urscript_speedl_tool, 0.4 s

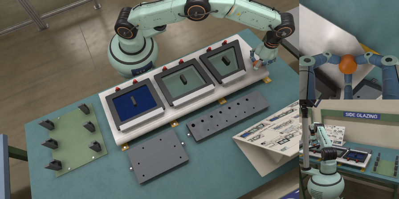R 472 811 600, 0 100 0, 41 0 -91, 34, tips 0 -28 133, 22 10 132, -21 9 132. Base. Camera 866, -10 88 47, 99 11 0

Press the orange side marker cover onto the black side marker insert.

speedl(in_tool([0.000, 0.000, 0.000, 0.00, 0.00, 0.00]), a=5)
rq_move(135)
set_thumb([0.000, -0.034, 0.026])
set_index([0.039, 0.027, 0.029])
set_middle([-0.039, 0.027, 0.029])
set_base([0.000, 0.000, 0.000])
